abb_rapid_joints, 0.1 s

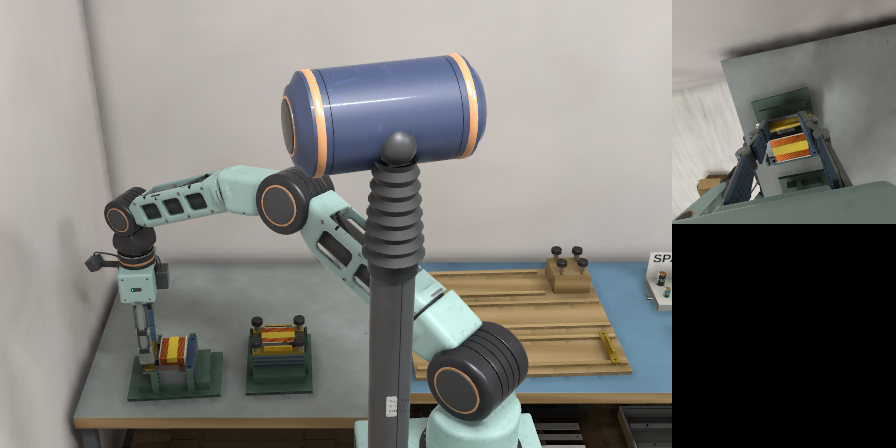R joints -47 58 12 58 -11 65 -33, 424 523 85, 0 1 -100, 100 2 0, 51. Torso joints 347. Base. Camera -963 244 1170, 85 -4 -52, -6 -100 -1
MoveAbsJ [-47.0,58.3,12.3,57.6,-11.0,64.9,-32.9], vmax, fine, tool0;
g_MoveTo 50.8;
Set_torso [346.7];
Set_base [0.0,0.0,0.0];

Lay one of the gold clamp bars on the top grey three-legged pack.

MoveAbsJ [-47.0,58.4,12.3,57.6,-11.1,64.8,-32.9], vmax, fine, tool0;
g_MoveTo 65.8;
Set_base [0.0,-0.1,0.0];
